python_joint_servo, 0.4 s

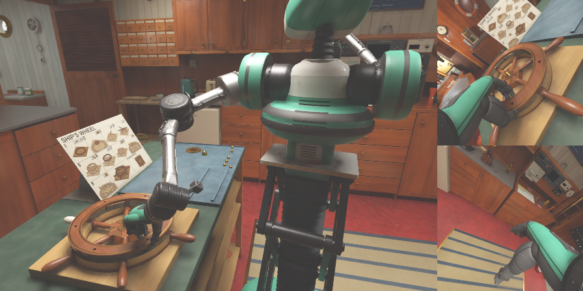R joints 91 0 -47 62 36 -101 41, 596 14 471, 0 0 -100, 100 0 0, 96, tips 15 -12 123, 21 106 124, 4 106 125, -13 107 122, -28 104 102. L joints 109 140 96 73 127 104 38, -441 354 89, 0 13 -99, -26 -96 -12, 28, tips 14 -26 124, 24 -69 125, 7 -70 126, -10 -41 58, -21 -38 54. Torso joints 375. Base. Camera -876 -69 558, 85 40 -34, 42 -91 -2
right.servo_j([1.588, 0.003, -0.814, 1.074, 0.634, -1.766, 0.709])
right.gripper.move(0.096)
right.move_thumb(0.015, -0.012, 0.123)
right.move_index(0.021, 0.106, 0.124)
right.move_middle(0.004, 0.106, 0.125)
right.move_ring(-0.013, 0.107, 0.122)
right.move_little(-0.028, 0.104, 0.102)
left.servo_j([1.895, 2.444, 1.668, 1.273, 2.214, 1.822, 0.657])
left.gripper.move(0.028)
left.move_thumb(0.014, -0.026, 0.124)
left.move_index(0.024, -0.069, 0.125)
left.move_middle(0.007, -0.070, 0.126)
left.move_ring(-0.010, -0.041, 0.058)
left.move_little(-0.021, -0.038, 0.054)
torso.move(0.375)
base.move(0.000, 0.000, 0.000)

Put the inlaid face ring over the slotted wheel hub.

left.servo_j([1.898, 2.447, 1.669, 1.268, 2.215, 1.818, 0.656])
left.gripper.move(0.014)
left.move_thumb(0.018, -0.056, 0.113)
left.move_index(0.022, -0.053, 0.120)
left.move_middle(0.006, -0.052, 0.118)
left.move_ring(-0.010, -0.041, 0.057)
left.move_little(-0.020, -0.038, 0.054)
